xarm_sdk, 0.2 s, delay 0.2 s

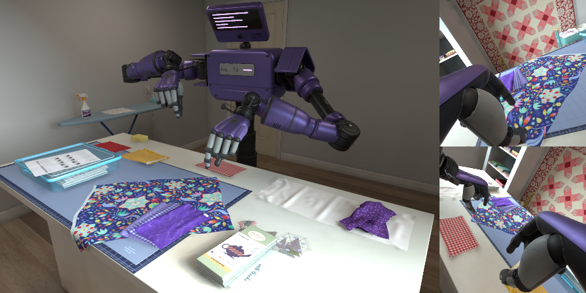R 581 -83 244, 0 18 -98, 88 46 8, 25, tips 26 46 218, 37 118 220, 2 76 129, -18 70 116, -38 68 104. L 752 304 97, 31 -16 -94, -94 -22 -27, 43, tips 27 -34 218, 27 -130 219, 11 -76 130, -17 -70 116, -37 -69 105. Camera 1711 1101 591, -74 -59 -32, -62 79 -2
right.set_servo_cartesian([580.9, -83.4, 243.7, 175.3, -8.9, 118.4])
right.set_gripper_position(126)
right.move_thumb(26.1, 46.0, 218.0)
right.move_index(36.8, 118.3, 219.8)
right.move_middle(2.5, 75.8, 129.2)
right.move_ring(-18.4, 70.0, 115.9)
right.move_little(-37.6, 68.5, 104.4)
left.set_servo_cartesian([751.5, 303.7, 96.9, -163.8, -12.6, -80.6])
left.set_gripper_position(219)
left.move_thumb(26.5, -33.8, 217.6)
left.move_index(26.8, -130.3, 219.2)
left.move_middle(10.6, -76.1, 129.7)
left.move_ring(-17.3, -70.4, 116.1)
left.move_little(-37.0, -68.6, 104.7)

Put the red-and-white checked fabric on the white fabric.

right.set_servo_cartesian([581.1, -83.4, 243.6, 175.3, -9.0, 118.5])
right.set_gripper_position(125)
right.move_thumb(26.1, 46.1, 218.0)
right.move_index(35.3, 117.2, 219.8)
right.move_middle(2.5, 75.9, 129.7)
right.move_ring(-18.5, 70.0, 115.2)
right.move_little(-36.9, 68.5, 104.4)
left.set_servo_cartesian([692.6, 251.1, 98.7, -172.2, -6.8, -86.4])
left.set_gripper_position(217)
left.move_thumb(26.5, -33.6, 217.7)
left.move_index(26.7, -130.3, 219.2)
left.move_middle(10.4, -76.5, 129.6)
left.move_little(-36.5, -68.7, 104.8)
